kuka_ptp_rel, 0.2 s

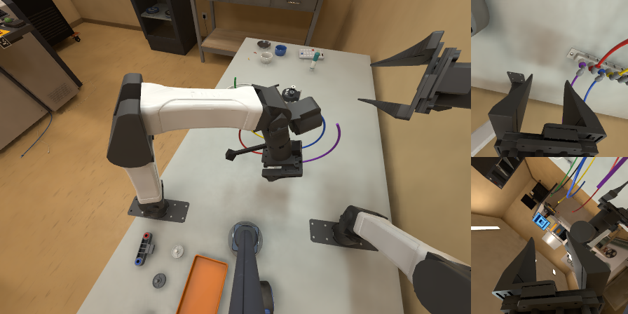R joints -10 -34 90 77 27 -96, 263 -204 382, 49 81 -32, -61 6 -79, 60. L joints 68 15 88 59 80 -23, 191 -55 120, -4 -35 -94, 100 -5 -3, 60. Camera -74 12 599, 53 8 -85, 14 -99 -1

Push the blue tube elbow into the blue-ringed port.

L: PTP_REL {A1 0.45, A2 -4.00, A3 3.88, A4 -0.18, A5 0.38, A6 1.42}
L: GRIP(59.9)
